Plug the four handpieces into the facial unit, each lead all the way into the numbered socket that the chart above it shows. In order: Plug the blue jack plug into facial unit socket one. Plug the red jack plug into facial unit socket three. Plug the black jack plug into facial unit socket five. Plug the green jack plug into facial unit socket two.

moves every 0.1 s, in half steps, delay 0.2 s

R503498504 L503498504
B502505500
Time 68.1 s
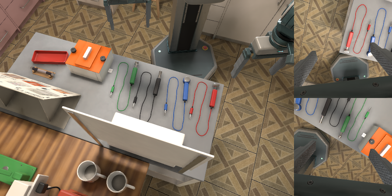C565 R484663403500600500400500492128e437600474 L594664348500600500400500492128e648611413

B507516500
R506496501 B514531500
B519542500
B521548501
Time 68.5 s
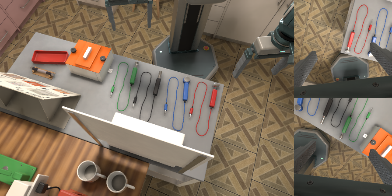C565 R489663402501600500400501492128e444600472 L599663347501600500400501492128e655611411

B520547501
B517539500
B511524500
hold
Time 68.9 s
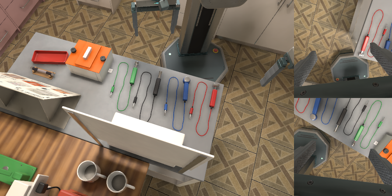C565 R512662394499600501400499492128e463600465 L623664339499600501400499492128e675611404

hold
hold
hold
hold
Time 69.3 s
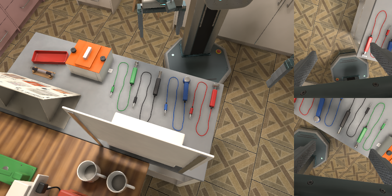C565 R512663394500600500400500492128e465600464 L622663339500600500400500492128e676611403

hold
hold
hold
hold
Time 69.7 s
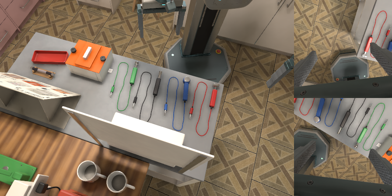C565 R513663393500600500400500491128e466600464 L624664338500600500400500491128e677611403

hold
hold
hold
hold
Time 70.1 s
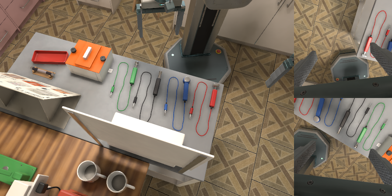C565 R512663393500600500400500492128e465600464 L623664338500600500400500492128e677611403

R505520482493504501485
R510544460487508500469
R517574434481510501500
R521592418479510500485
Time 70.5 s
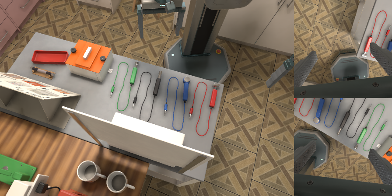C565 R513666391500600497400500493097e465600463 L623664339500600500400500492128e677611403

R521602409478510502500
R522608408477510501485
R521610409477512501500
R522614412478512499485
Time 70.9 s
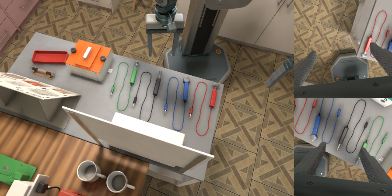C565 R516682376498599487400498500067e467602453 L623664338500600500400500492128e677611403

R519618417478512499500
R518622424478510499484
R516626432477510501500
R515628442477510501494
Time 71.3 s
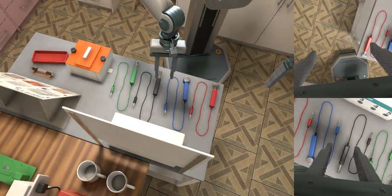C565 R519702362497597475400498507036e472605441 L623664338500600500400500492128e677611403

R511624454477510501500
R509616466478510499500e511562433
R507596479480508499500e501562448
R505574491485506499500
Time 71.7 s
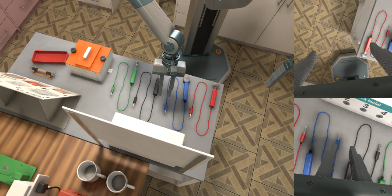C565 R521723353494593464401498513030e476611428 L623664338500600500400500492128e677611403

R504544497
hold
hold
R502498501
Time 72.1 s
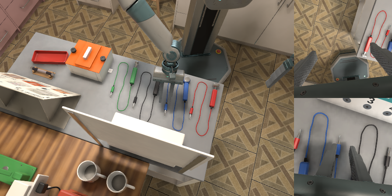C565 R521733351493591459401500516030e475618423 L623664338500600500400500492128e677611403

hold
hold
hold
hold
R503496504
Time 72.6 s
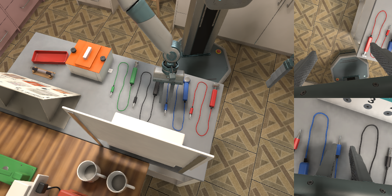C565 R521733351493591458401500516030e475619423 L623664338500600500400500492128e677611403

hold
hold
R501496503
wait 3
R506514501
R511532501
R515554501
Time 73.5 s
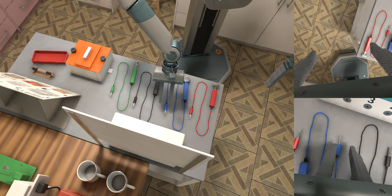C565 R521733351493591458401500516030e475619423 L623664338500600500400500492128e677611403

R516564500
R513562500
R509550500
R504532502
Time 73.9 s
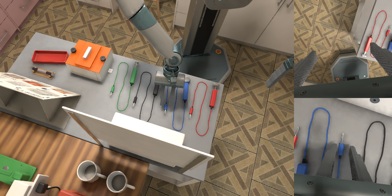C565 R523743351493591459401500516030e478625417 L623664338500600500400500492128e677611403

R501518503
hold
hold
hold
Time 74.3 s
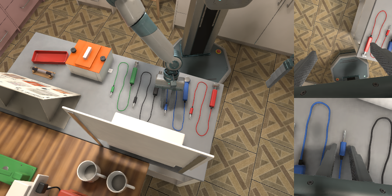C565 R524748351493591459401500516030e478628415 L623664338500600500400500492128e677611403

R502498501500498500470
hold
hold
hold
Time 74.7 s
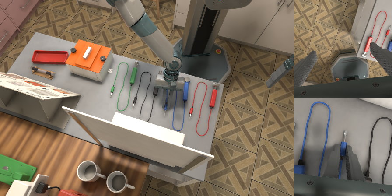C565 R524748351494591458401500515014e478628415 L623664338500600500400500492128e677611403

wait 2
R504472500
R506446497500502500500
R511412488500506500500
R518396480500510500500e525434513
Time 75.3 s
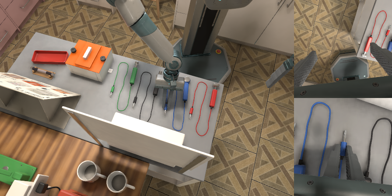C565 R524743350494591458401500515014e478626416 L623664338500600500400500492128e677611403

R531396460499512502500
R545414442499512502500
R555454423499512502500e562496447
R557496410500512500500e563528429
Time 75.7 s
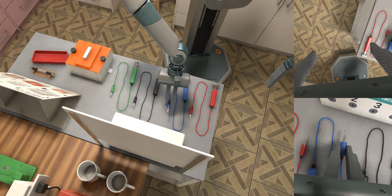C565 R528729345491591459402500521014e484615417 L623664339500600500400500492128e677611403

R544534414500512500500e558552425
R526554426498512499500
R510554447498512499500
R504544463
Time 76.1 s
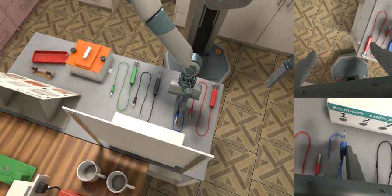C565 R536732330488591460404499528014e494620406 L623664338500600500400500492128e677611403

R499526481497506501500
R499514493
hold
hold
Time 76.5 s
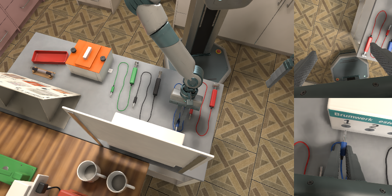C565 R536738325486591460405500532014e498624401 L623664338500600500400500492128e677611404

hold
hold
hold
hold
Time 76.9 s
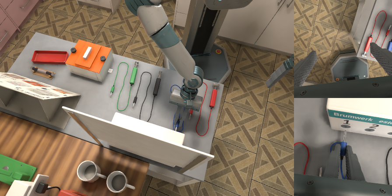C565 R536738325486591460405500532014e498625401 L623664338500600500400500492128e677611403

hold
hold
hold
hold
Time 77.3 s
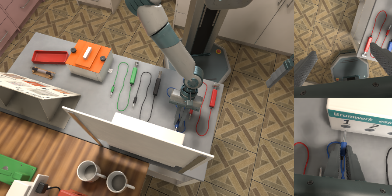C565 R536738325486591460405500532014e498625401 L623664338500600500400500492128e677611404

hold
R501496494
R499496486
R495496479
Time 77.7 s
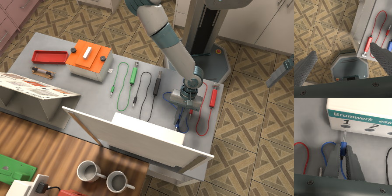C565 R536738325486590460405500532014e498625401 L623664338500600500400500492128e677611403

R493498476
R492496473498498499500
R491496470
R491496470498500499500
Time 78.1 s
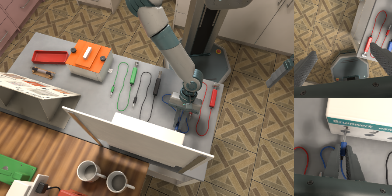C565 R534738321486591460405500532014e499626400 L623664338500600500400500492128e677611403

R490496468
R493496471
R492496473
R495496479
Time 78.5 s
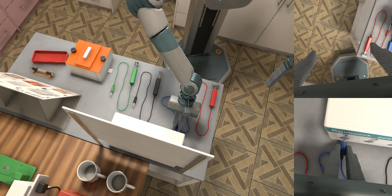C565 R533738318487591461405500532014e499627399 L623664339500600500400500492128e677611404

hold
R501496498
R503496506
hold
